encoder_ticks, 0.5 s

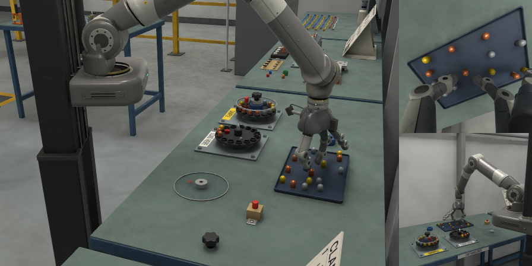R joints 2 55 -19 85 13 50 -87, 672 -152 56, 3 3 -100, 75 66 5, 32, tips 0 -29 175, 30 125 157, 0 26 178, -30 124 157. Torso joints 872. Base. Camera 316 -1314 666, 1 91 -41, 100 -2 0
2070,2671,1829,3019,2201,2620,1055,32,0,-29,175,30,125,157,0,26,178,-30,124,157,872,0,0,2048

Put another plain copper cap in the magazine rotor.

2071,2679,1835,3019,2208,2607,1058,22,0,-22,175,30,125,157,0,19,178,-30,124,158,872,0,0,2048
